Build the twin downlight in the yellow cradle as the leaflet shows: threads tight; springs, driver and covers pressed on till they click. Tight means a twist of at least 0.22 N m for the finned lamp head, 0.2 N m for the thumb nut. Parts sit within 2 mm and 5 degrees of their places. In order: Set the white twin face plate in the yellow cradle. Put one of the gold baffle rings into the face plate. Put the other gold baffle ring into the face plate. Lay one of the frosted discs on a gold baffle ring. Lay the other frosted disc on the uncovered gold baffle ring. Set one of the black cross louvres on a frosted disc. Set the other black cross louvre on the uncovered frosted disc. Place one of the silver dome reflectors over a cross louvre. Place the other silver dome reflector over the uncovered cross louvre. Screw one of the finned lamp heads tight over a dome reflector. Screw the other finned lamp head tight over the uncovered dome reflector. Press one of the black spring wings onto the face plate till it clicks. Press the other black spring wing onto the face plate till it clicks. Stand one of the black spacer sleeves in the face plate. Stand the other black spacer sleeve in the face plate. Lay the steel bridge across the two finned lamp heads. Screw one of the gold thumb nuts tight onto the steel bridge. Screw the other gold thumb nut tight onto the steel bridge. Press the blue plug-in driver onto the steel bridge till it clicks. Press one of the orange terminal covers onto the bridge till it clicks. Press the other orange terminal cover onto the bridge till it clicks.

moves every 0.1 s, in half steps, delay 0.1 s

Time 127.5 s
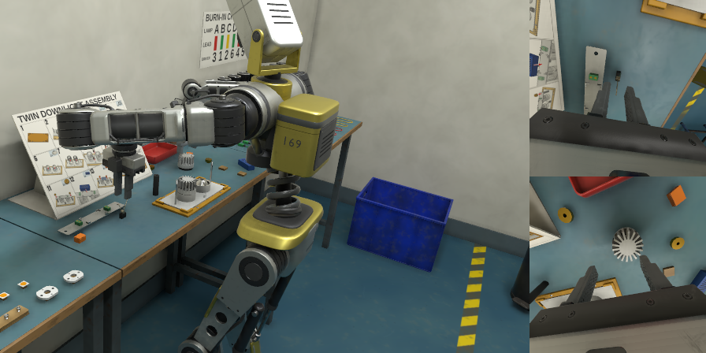C522 R447660668500600499544501590070e518601679 L416663567500600499589500454025e411591498

R495524521500482500500 L499500498
hold
hold
hold
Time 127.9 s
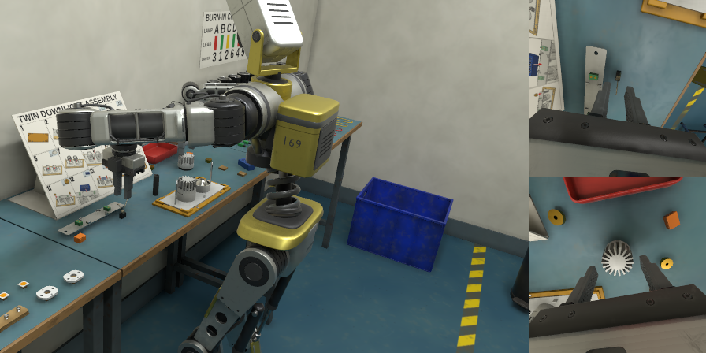C522 R446664672500600499533501594070e518601679 L416662567500600499589500453025e411591497

hold
R502506499501482502500
R504512499501466502500
R502524499502474499500
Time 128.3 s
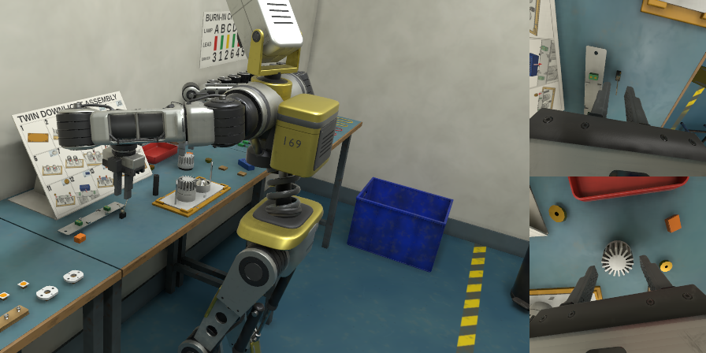C522 R446664672500600500528500596070e518601679 L416662567500600500588500453025e411591497

R499534498
R499538498500498500500
R500536500
R500526500
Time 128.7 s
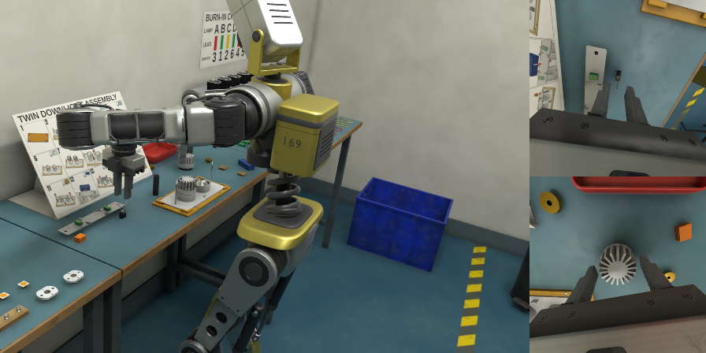C522 R447672672500600500517500599070e518603678 L416662567500600499588500453025e411591497

R500518500
hold
R500502500500500500460
R500500500500500500460
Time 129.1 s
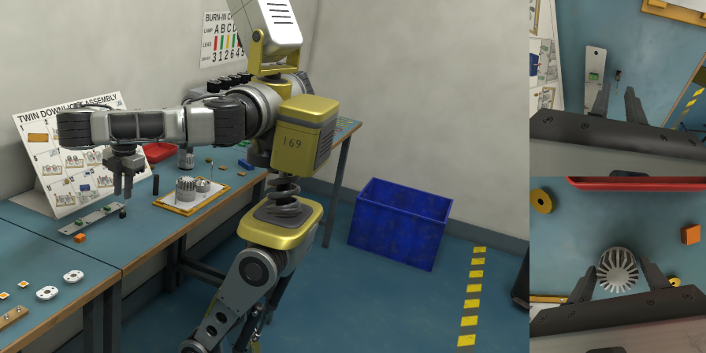C522 R447675672500600500517500599070e517605678 L416662567500600499588500453025e411591497

R500500500500500500460
R500500500500500500490
R500500500500500500490
R500500500500500500490
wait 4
R500472500
R503442497500498500500
R508418477500486500500
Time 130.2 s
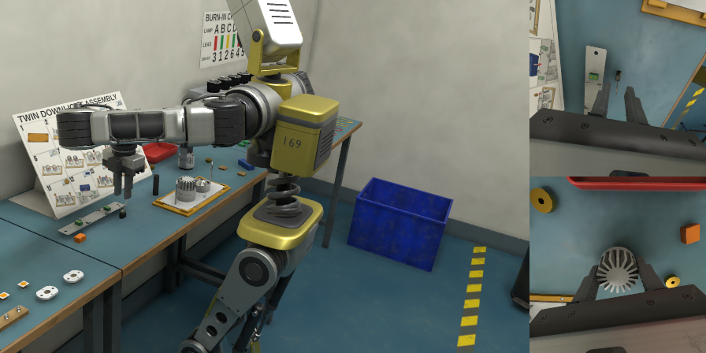C522 R447673672500600500516500599058e517604678 L416663567500600499588500453025e411591497

R518412454500470500500
R529426426500448500500
R538446405499428498500
R543460395499420498500
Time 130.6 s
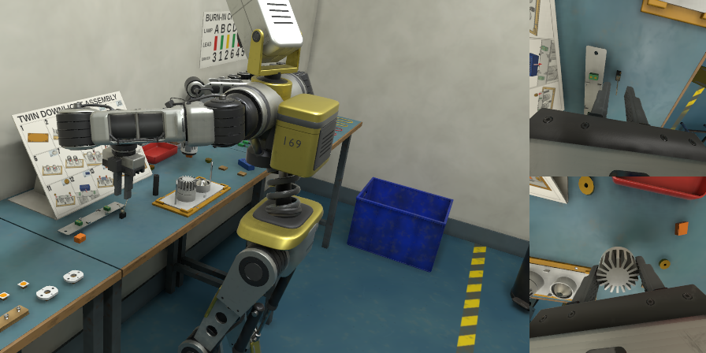C522 R450656663499600501494499600058e521598680 L416662567500600499588500453025e411591497

R544464393499420498500
R543466391499420498500
R542472393499422498500
R537498408499432498500
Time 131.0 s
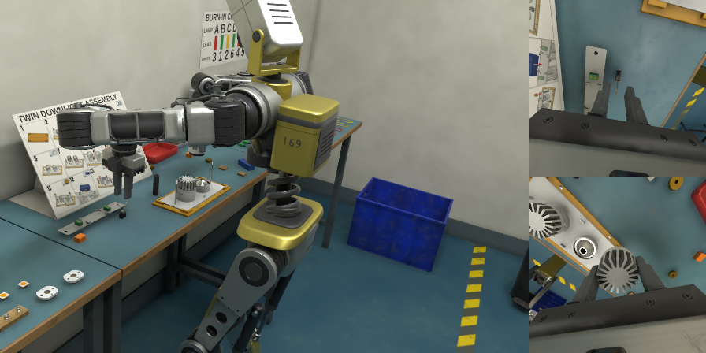C522 R460647640499600501438499579058e519597680 L416662567500600499588500453025e411591497

R528530429500448500500
R516560459498472501500
R505572485498490501500
R501560497
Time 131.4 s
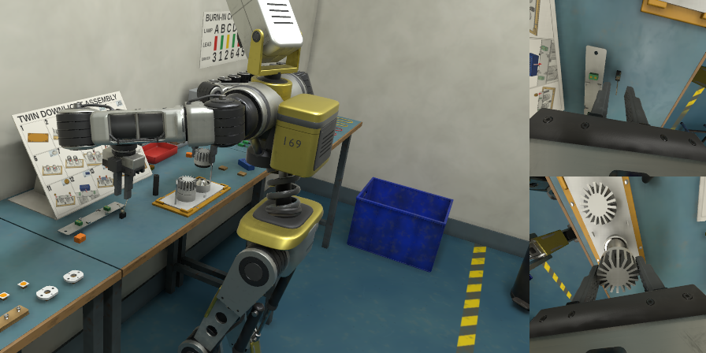C522 R466653624499600501413499550058e514602678 L416662567500600499588500453025e411591497

R499538498500500500500
R499518498
hold
hold
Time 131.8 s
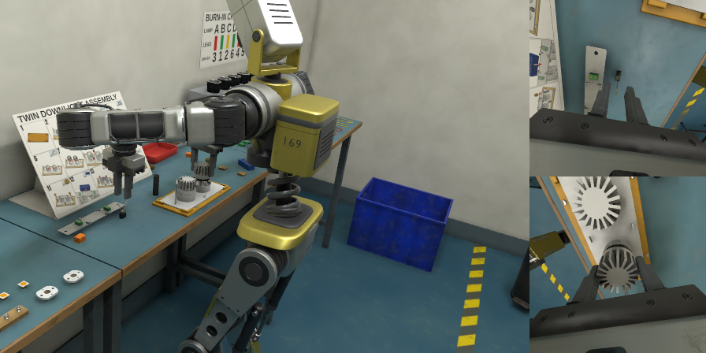C522 R466662624499600500413499549058e515606677 L416662567500600499588500453025e411591497

hold
R501508502
R501514502
R503514501
R502508499
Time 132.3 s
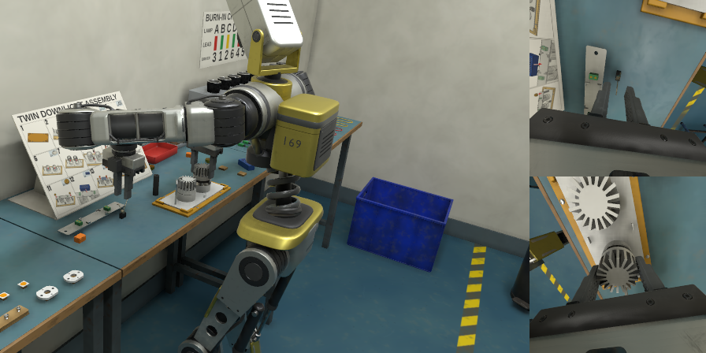C522 R466664624499600500413499549058e516607677 L416662567500600499588500453025e411591497

R500506500
R500506500
R500508500
R500508500
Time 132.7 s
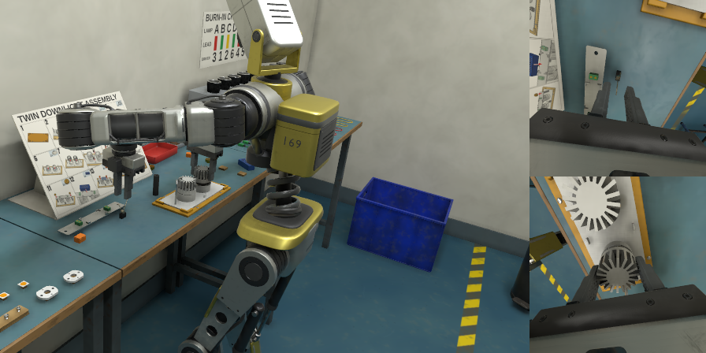C522 R466666624499600500413499549058e516607676 L416662567500600499588500453025e411591497

hold
R500502500500500500500
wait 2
R500502500500524500500
R500502500500554500500
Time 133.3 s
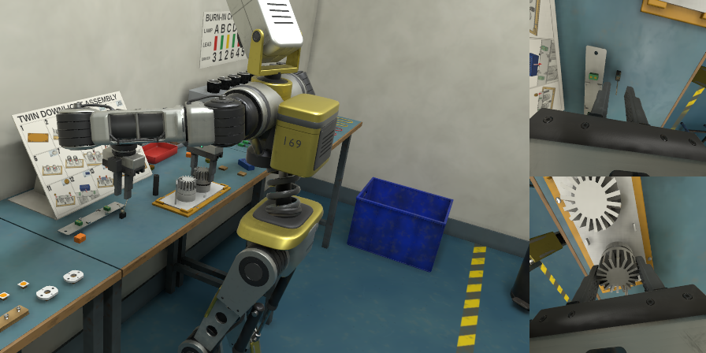C522 R466667624500600500413500549058e516608676 L416662567500600500588500453025e411591497

R500502500500584500500
R500502500500606500500
R498502501500616500500e506512498
R498502501498618501500
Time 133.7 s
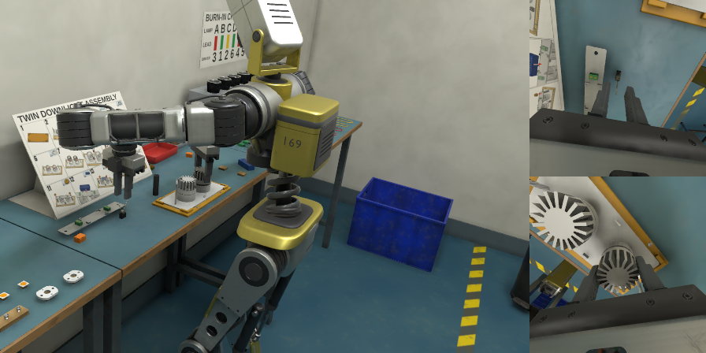C522 R466667624500600500454500589058e517610675 L416663567500600499588500453025e411591497

R498502501498620501500
R500502500498618501500
R500502500498618501500
R500502500498618501500
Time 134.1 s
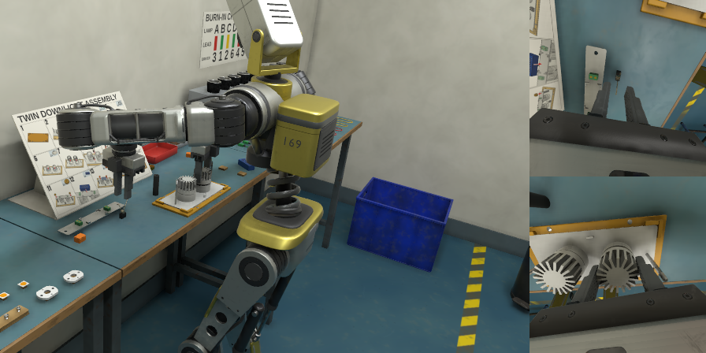C522 R466667624500600500540500592058e518614674 L416662567500600500588500453025e411591497

R501502502498618501500
R501502502498618501500
R501502502499618503500
R501502502501614502500e510516492
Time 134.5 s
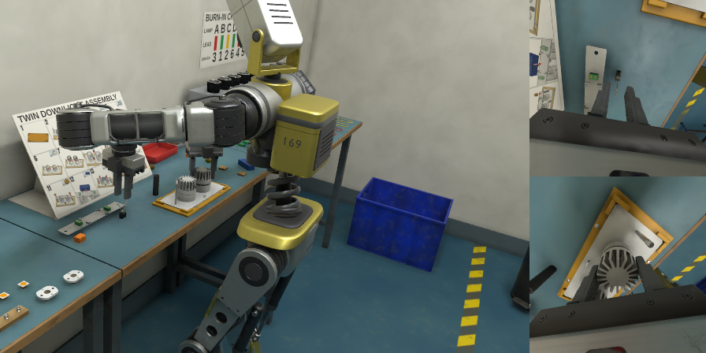C522 R466667624500600500596499527058e520619672 L416662567500600500588500453025e411591497

R501502502501592502500
R501502502501566502500
R501502502501536502500
hold
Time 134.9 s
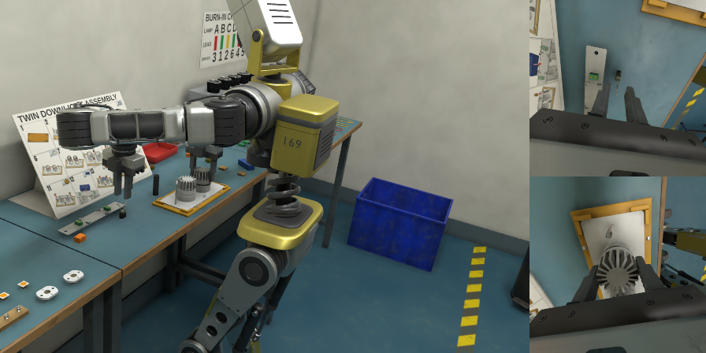C522 R466667624500600500591500459058e521622670 L416662567500600500588500453025e411591497

R501502502501502502500
hold
R501502502500500500514
R501502502500498500509
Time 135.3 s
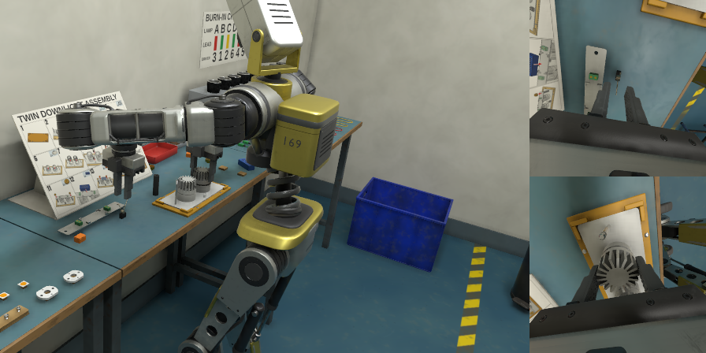C522 R466667624500600500589500454058e521623669 L416663567500600500588500453025e411591497

R500502500501498502500
R500500500
R500500500500496500500
R500498500500476500500
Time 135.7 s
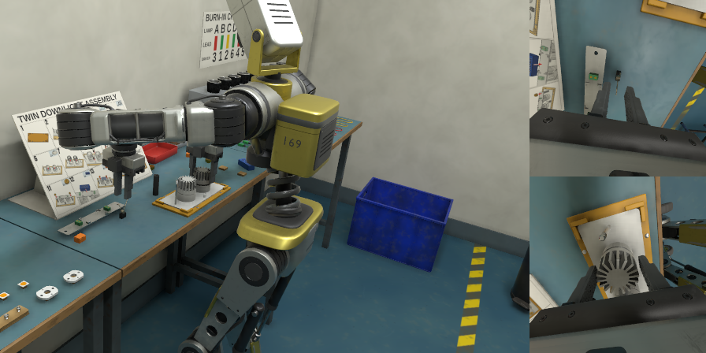C522 R466667624500600500589500454067e522623669 L416662567500600499588500453025e411591497

R500498500500450500500
R500498500500420500500
R499500498500398500500
R500500500500388500500
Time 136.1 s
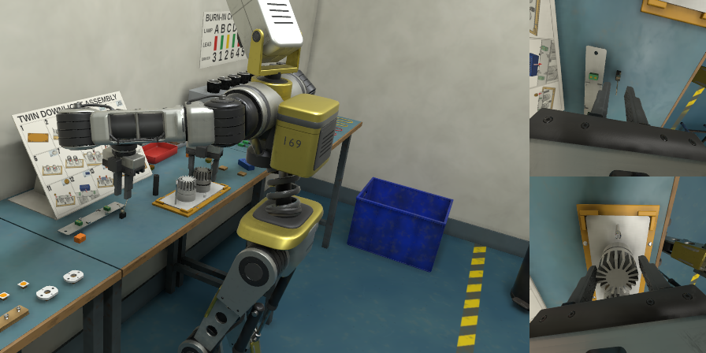C522 R466667624500600500599500489067e521620671 L416662567500600499588500453025e411591497

R500500500500386500500
R500500500500386500500
R500500500500388500500
R500500500500388500500
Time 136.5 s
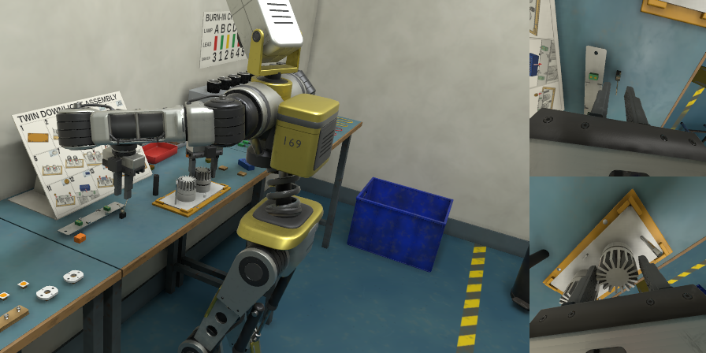C522 R466667624500600500574500567067e519616673 L416662567500600499588500453025e411591497

R500500500500386500500
R500500500500386500500
R500500500500386500500
R500498500500386500500e494476511
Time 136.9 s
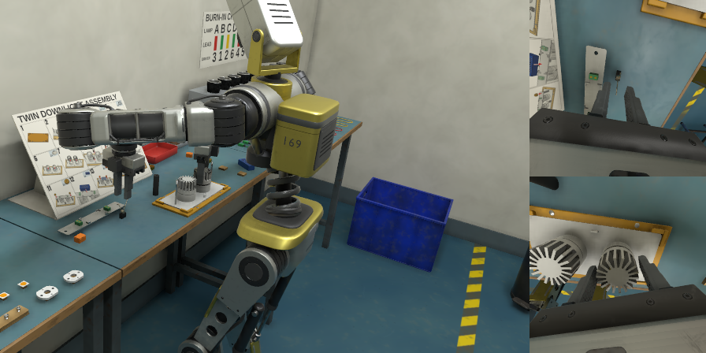C522 R466667624500600500509500600067e518612675 L416662567500600499588500453025e411591497

R500498500500386500500
R500500500500386500500
R500502500500386500500
R500500500500386500500
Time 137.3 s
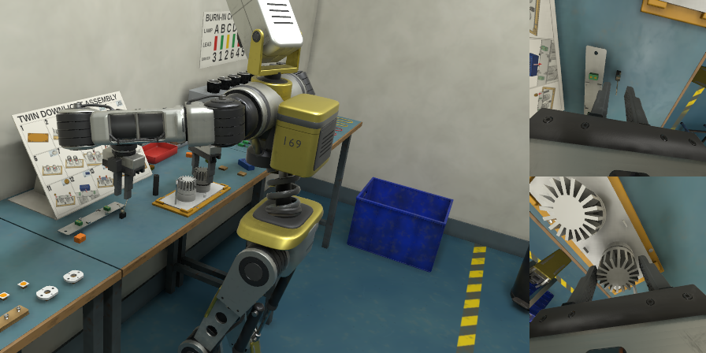C522 R466667624500600500423500563067e516608676 L416663567500600499588500453025e411591497

R500500500500386500500
R500500500500386500500
R500500500500386500500
R500500500500386500500
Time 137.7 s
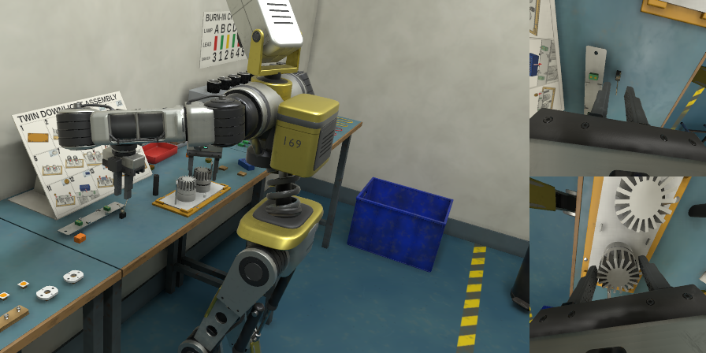C522 R466667624500600500402500483067e515605677 L416662567500600499588500453025e411591497

R500500500500388500500
R500500500502388499500e489480504
R498498501502386499500
R500498500500386500500
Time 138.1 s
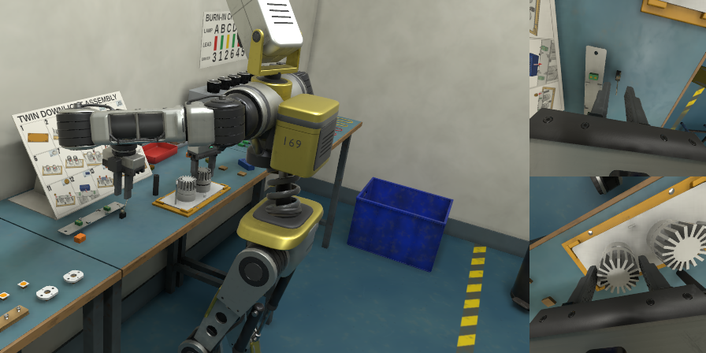C522 R466667624500600500448500414067e513601678 L416663567500600499588500453025e411591497

R500500500500390500500
R500500500500410500500
R500500500500434500460
R500500500500466500460
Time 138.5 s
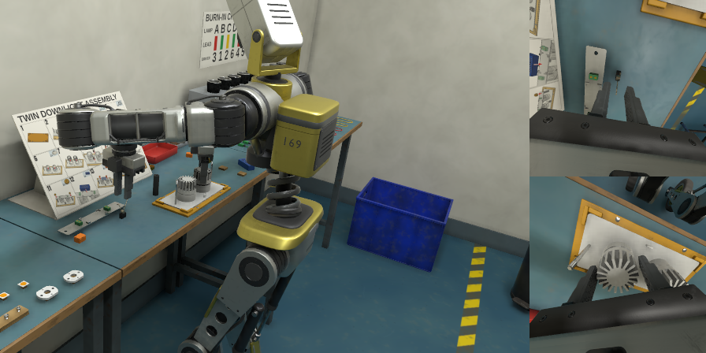C522 R466667624500600500524500403067e512599678 L416662567500600499588500453025e411591497

R500500500500490500490
R500500500500498500490
R500500500500504500490
R500500500500524500500
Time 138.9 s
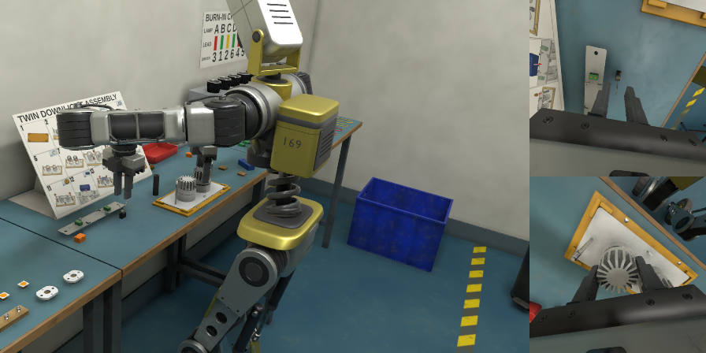C522 R466667624500600500539500408058e512598679 L416662567500600499588500453025e411591497

R500500500500550500500
R500500500500582500500
R500500500500604500500
R500500500500614500500
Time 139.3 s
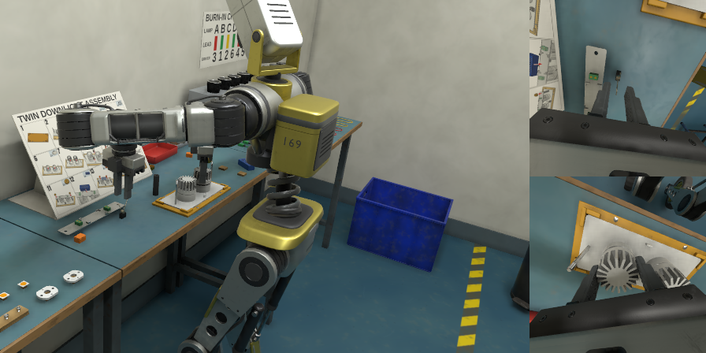C522 R466667624500600500503500400058e513600678 L416662567500600499588500453025e411591497

R500502500500616500500e504510499
R500500500500616500500
R500500500498618501500
R500500500498618501500
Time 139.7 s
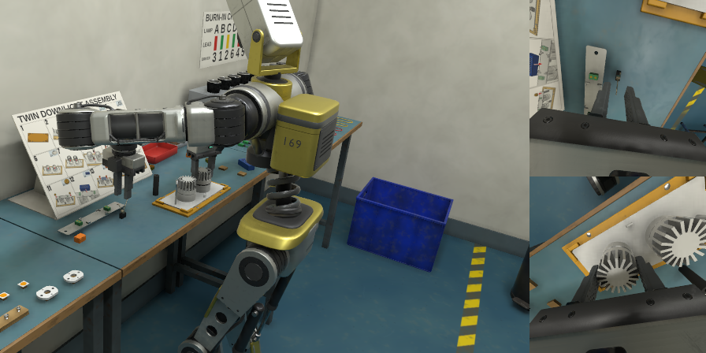C522 R466667624500600500434500425058e513602678 L416662567500600500588500453025e411591497

R500500500498616501500
R500500500498616501500
R500500500500616500500
R500500500500616500500
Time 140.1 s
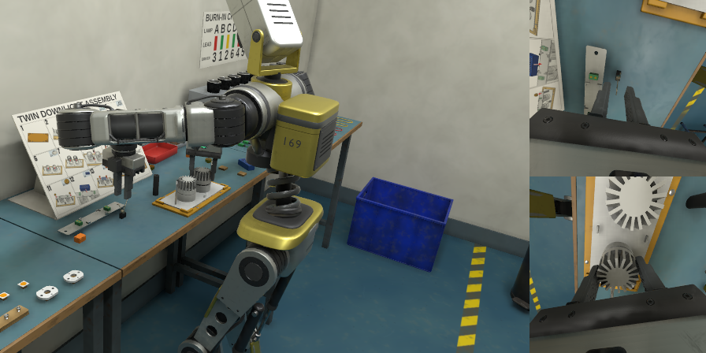C522 R466667624500600500401500514058e515606677 L416663567500600499588500453025e411591497

R500500500500616500500e506510498
R500500500500618500500
R500500500500618500500
R500500500500616500500
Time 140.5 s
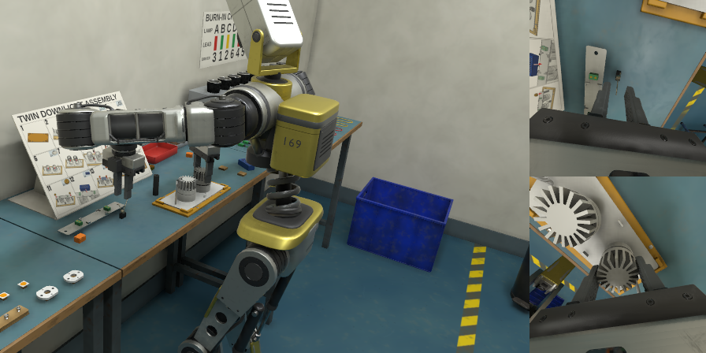C522 R466667624500600500448500585058e516609676 L416662567500600500588500453025e411591497

R500500500500616500500
R500500500500616500500
R500500500500616500500
R500500500500616500500
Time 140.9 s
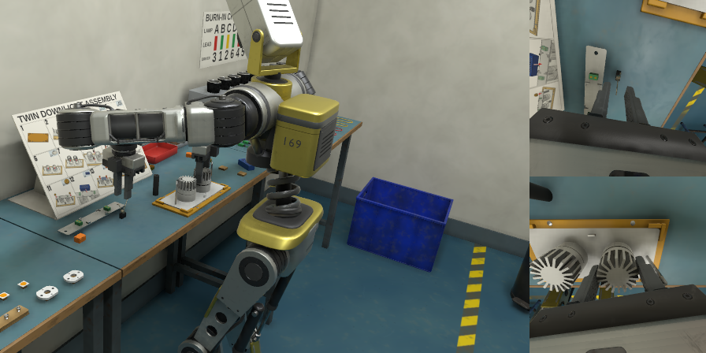C522 R466667624500600500532500595058e518614674 L416662567500600500588500453025e411591497

R500500500500616500500
R500500500500618500500e508516493
R500500500500618500500
R500500500500616500500
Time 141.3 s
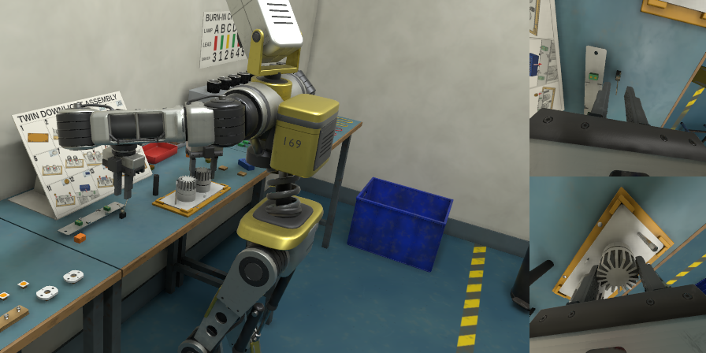C522 R466667624500600500594500535058e520618672 L416662567500600499588500453025e411591497

R500500500500612500500
R500500500500592500500
R500500500500566500500
R500500500500536500500
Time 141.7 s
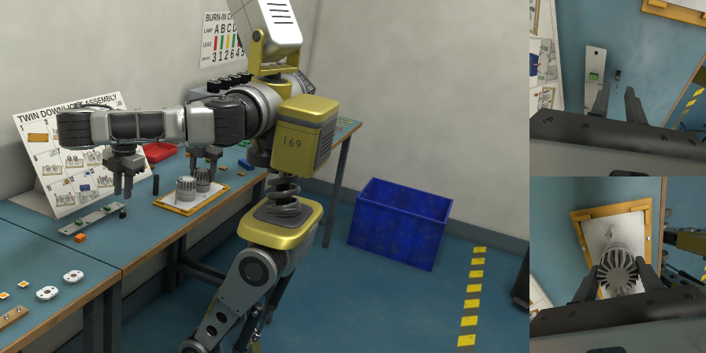C522 R466667624500600500590500457058e521623669 L416662567500600499588500453025e411591497

hold
hold
R500500500500500500514
R500500500500500500509
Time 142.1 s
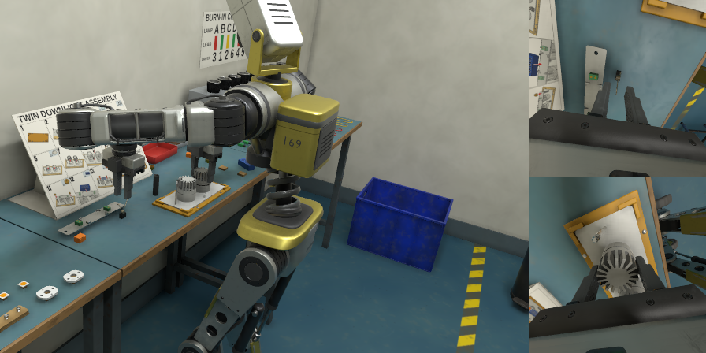C522 R466667624500600500582500443058e522624669 L416662567500600499588500453025e411591497

hold
hold
R500500500500496500500
R500500500500476500500
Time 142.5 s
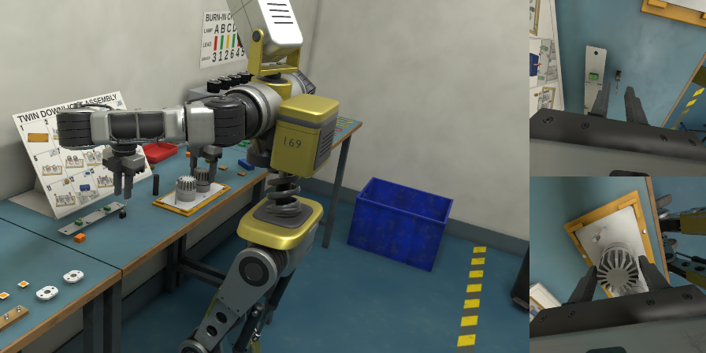C522 R466667624500600500582500443067e522624669 L416662567500600499588500453025e411591497

R500500500500450500500
R500500500500420500500
R500500500500398500500
R500500500500388500500
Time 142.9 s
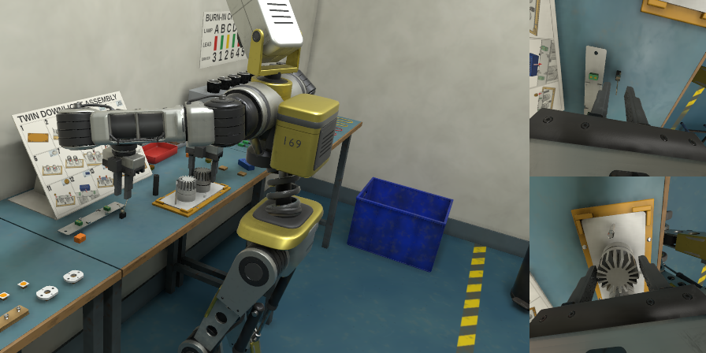C522 R466667624500600500597500476067e521622670 L416662567500600499588500453025e411591497

R500500500500386500500
R500500500500386500500
R500500500500388500500
R500500500500388500500e490474513
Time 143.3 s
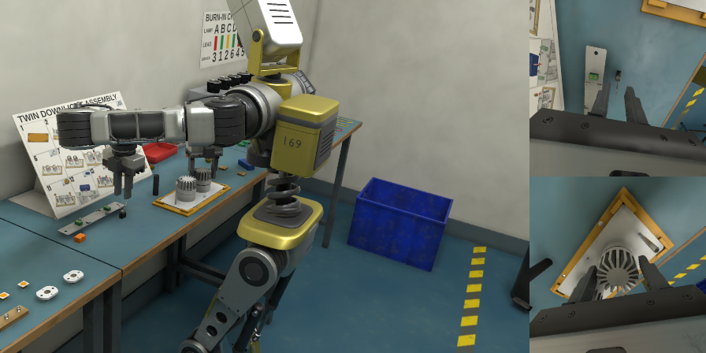C522 R466667624500600500582500557067e519617672 L416662567500600499588500453025e411591497

R500500500500386500500
R500500500500386500500
R500500500500386500500
R500500500500386500500
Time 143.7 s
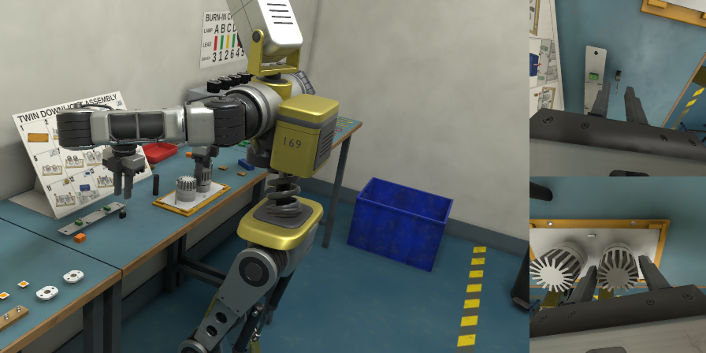C522 R466667624500600500511500599067e517612675 L416663567500600499588500453025e411591497

R500500500500386500500
R500500500500386500500
R500500500500386500500
R500500500500386500500
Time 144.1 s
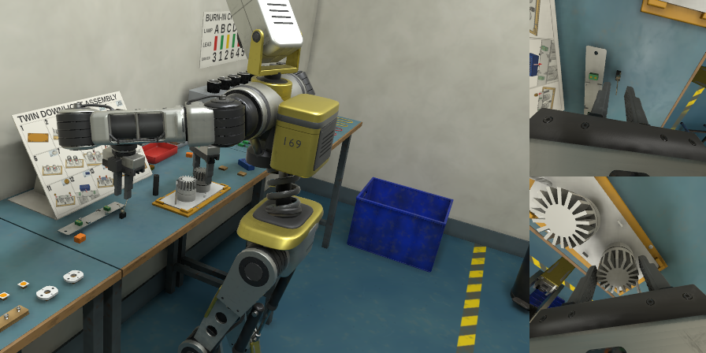C522 R466667624500600500431500573067e516609676 L416662567500600499588500453025e411591497

R500500500500386500500
R500500500500386500500
R500500500500386500500
R501500502500386500500e491478504
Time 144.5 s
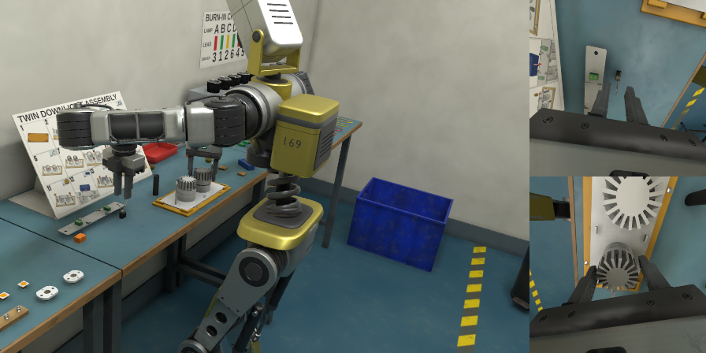C522 R466667624500600500400500495067e515606677 L416662567500600499588500453025e411591497

R500500500500386500500
R500498500500388500500
R502500499502388499500
R500500500502386499500
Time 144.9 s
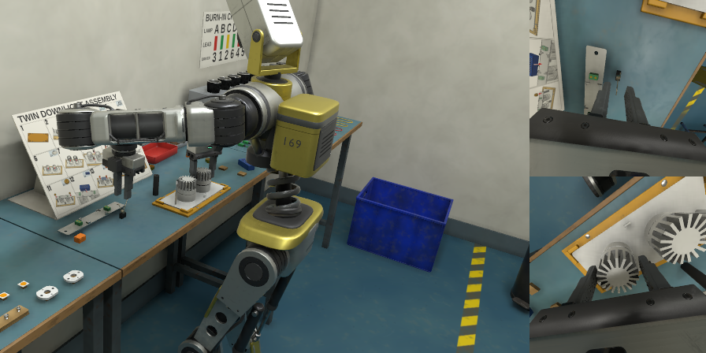C522 R466667624500600500438500422067e514602678 L416662567500600499588500453025e411591497

R500500500500390500500
R500500500500410500500
R500500500500434500460
R500500500500464500460
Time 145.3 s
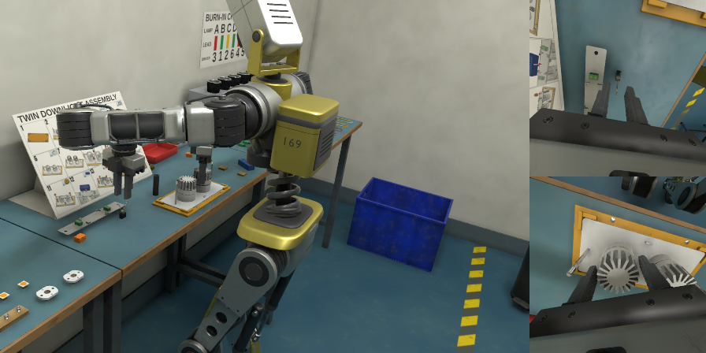C522 R466667624500600500511500401067e512599678 L416662567500600499588500453025e411591497

R500500500500490500460
R500500500500500500490
R500500500500504500490
R500500500500524500490
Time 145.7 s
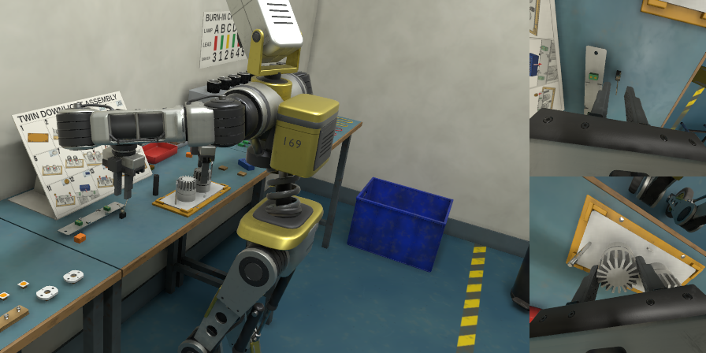C522 R466667624500600500527500404058e512599678 L416662567500600499588500453025e411591497

R500500500500550500500
R500500500500580500500
R500500500500602500500e501508497
R500500500500612500500
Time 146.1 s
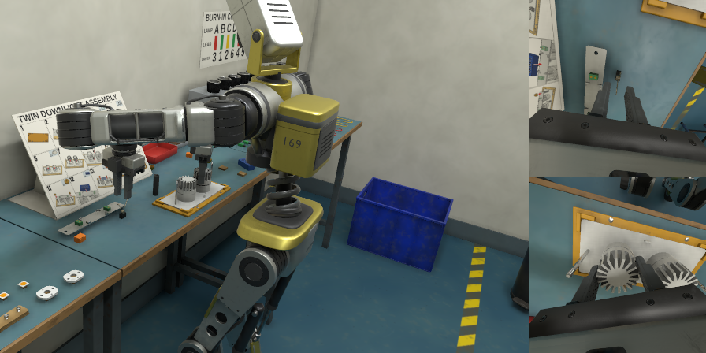C522 R466667624500600500491500400058e513600678 L416662567500600499588500453025e411591497

R500500500500614500500
R500500500498614501500
R500500500498614501500
R500500500498614501500
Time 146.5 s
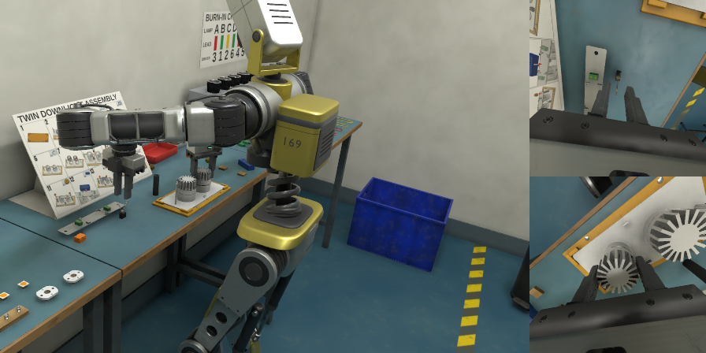C522 R466667624500600500419500441058e514603678 L416662567500600500588500453025e411591497

R500500500498614501500
R500500500498614501500
R500500500500614500500e506510498
R500500500500614500500
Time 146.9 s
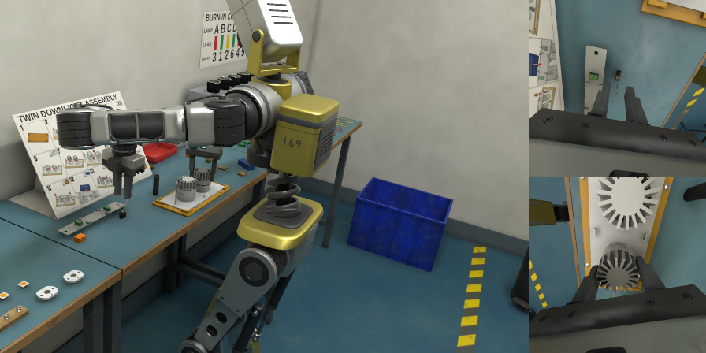C522 R466667624500600500403500522058e515607677 L416662567500600500588500453025e411591497

R500500500500614500500
R500500500500614500500
R500500500500614500500
R500500500500616500500
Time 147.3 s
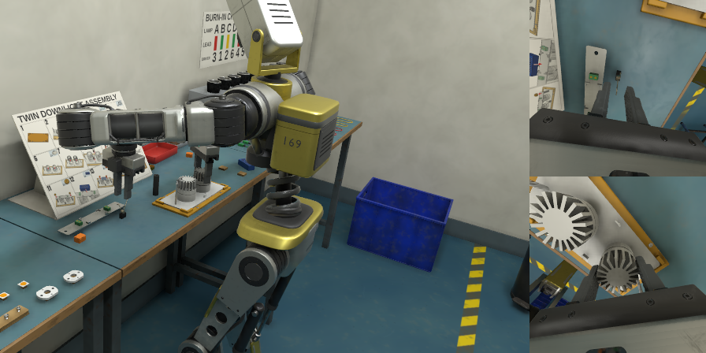C522 R466667624500600500453500588058e517610676 L416663567500600500588500453025e411591497

R500500500500616500500
R500500500500614500500
R500500500500614500500e507514495
R500500500500614500500
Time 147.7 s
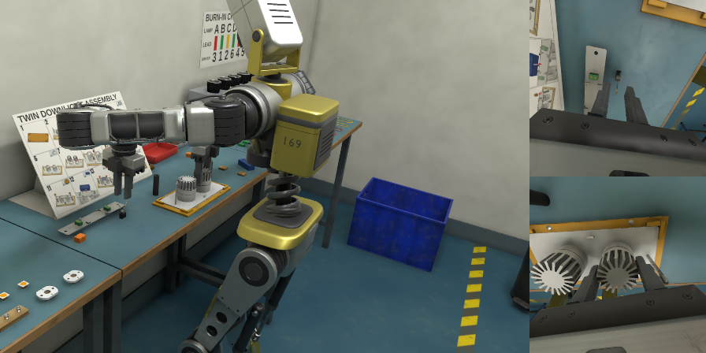C522 R466667624500600500537500593058e518614674 L416662567500600499588500453025e411591497

R500500500500614500500
R500500500500614500500
R500500500500614500500
R500500500500614500500
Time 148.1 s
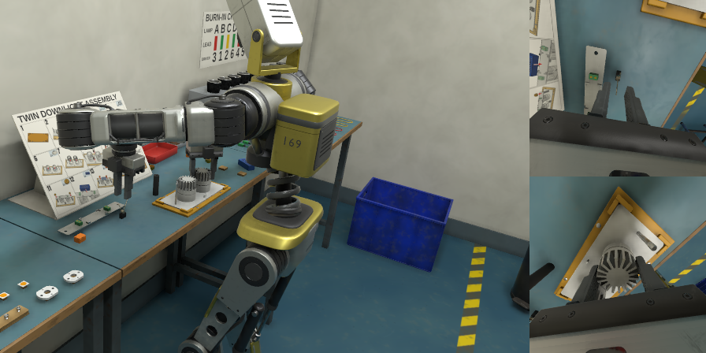C522 R466667624500600500595500532058e520618672 L416663567500600499588500453025e411591497

R500500500500610500500
R500500500500590500500e505514491
R500500500500566500500
R500500500500536500500
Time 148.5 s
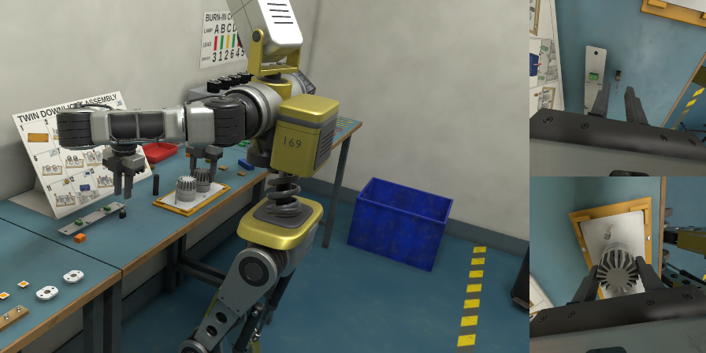C522 R466668624500600500592500462058e521623669 L416662567500600500588500453025e411591497

hold
hold
R500500500500500500514
R500500500500500500509
